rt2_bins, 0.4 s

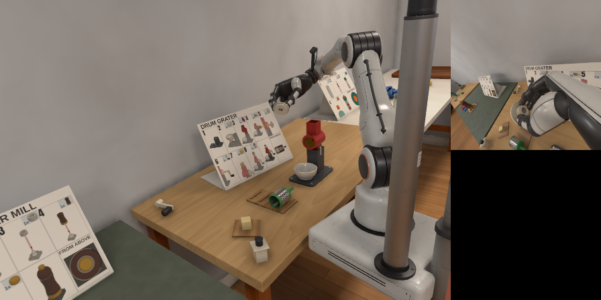R 548 -109 1141, -46 78 -42, 89 43 -16, 20, tips 23 46 176, 34 87 178, 9 87 177, -14 60 80, -31 59 72. Base. Camera -344 793 1480, 77 -52 -37, -59 -80 -11

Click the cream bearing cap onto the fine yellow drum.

0 124 54 117 157 152 101 245 127 128 128 128 128 128 128 128 128 128 128 127 128 128 128 128 128 128
